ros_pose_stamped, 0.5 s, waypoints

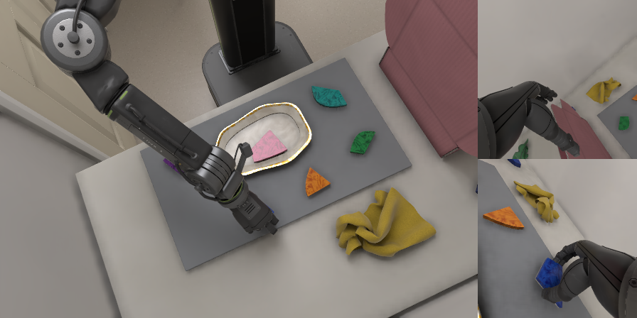R 619 -266 33, 0 0 -100, 93 36 0, 48, tips 12 8 105, 20 67 105, 6 70 105, -8 35 47, -18 35 43. L 558 111 402, 0 0 -100, -100 0 0, 81, tips 13 10 103, 18 -89 104, 3 -90 105, -11 -90 102, -24 -88 86. Base. Camera 715 -275 813, -28 2 -96, 41 91 -10
right_pose: {position: {x: 0.6188, y: -0.2660, z: 0.0329}, orientation: {x: 0.565, y: 0.825, z: 0.000, w: 0.002}}
right_gripper: {position: 0.0478}
right_thumb: {thumb_x: 0.0122, thumb_y: 0.0078, thumb_z: 0.1046}
right_index: {index_x: 0.0204, index_y: 0.0665, index_z: 0.1052}
right_middle: {middle_x: 0.0056, middle_y: 0.0698, middle_z: 0.1055}
right_ring: {ring_x: -0.0084, ring_y: 0.0352, ring_z: 0.0473}
right_little: {little_x: -0.0185, little_y: 0.0353, little_z: 0.0431}
left_pose: {position: {x: 0.5583, y: 0.1107, z: 0.4021}, orientation: {x: 0.707, y: -0.707, z: -0.001, w: 0.000}}
left_gripper: {position: 0.0806}
left_thumb: {thumb_x: 0.0126, thumb_y: 0.0104, thumb_z: 0.1033}
left_index: {index_x: 0.0177, index_y: -0.0891, index_z: 0.1042}
left_middle: {middle_x: 0.0033, middle_y: -0.0896, middle_z: 0.1052}
left_ring: {ring_x: -0.0105, ring_y: -0.0901, ring_z: 0.1021}
left_little: {little_x: -0.0237, little_y: -0.0879, little_z: 0.0857}
base: {forward: 0.0000, left: 0.0000, turn_left: 0.000}

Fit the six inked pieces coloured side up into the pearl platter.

right_pose: {position: {x: 0.5561, y: -0.2395, z: 0.0637}, orientation: {x: 0.381, y: 0.924, z: -0.001, w: 0.003}}
right_gripper: {position: 0.0332}
right_thumb: {thumb_x: 0.0127, thumb_y: 0.0205, thumb_z: 0.1036}
right_index: {index_x: 0.0198, index_y: 0.0601, index_z: 0.1049}
right_middle: {middle_x: 0.0053, middle_y: 0.0630, middle_z: 0.1045}
right_ring: {ring_x: -0.0084, ring_y: 0.0350, ring_z: 0.0479}
right_little: {little_x: -0.0181, little_y: 0.0349, little_z: 0.0434}
left_pose: {position: {x: 0.5580, y: 0.1106, z: 0.4021}, orientation: {x: 0.707, y: -0.707, z: -0.001, w: 0.000}}
base: {forward: 0.0000, left: 0.0001, turn_left: 0.001}
